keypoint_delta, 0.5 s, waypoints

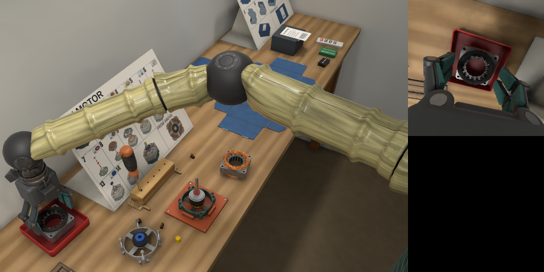R -394 856 631, 0 100 0, 58 0 82, 90. Camera 921, 0 68 74, 100 0 0

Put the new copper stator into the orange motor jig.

R500488500500500500500500500
